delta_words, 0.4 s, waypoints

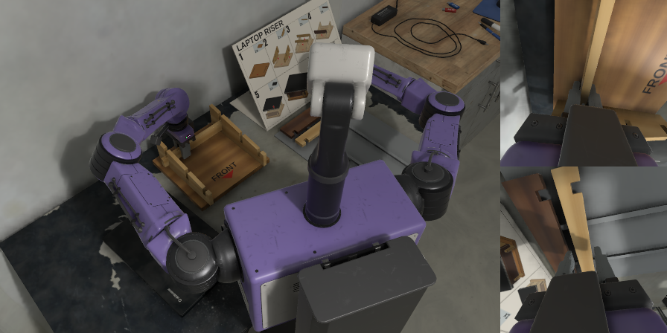R 206 1054 1067, -9 99 -8, 67 0 -74, 40. L -252 1071 939, 0 100 0, 67 1 -74, 16. Base. Camera 1113, -3 77 63, 100 4 0

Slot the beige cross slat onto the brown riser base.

R left 2 down 20 away 2 tipaway 0 L tipright 1 open 26 B500500500
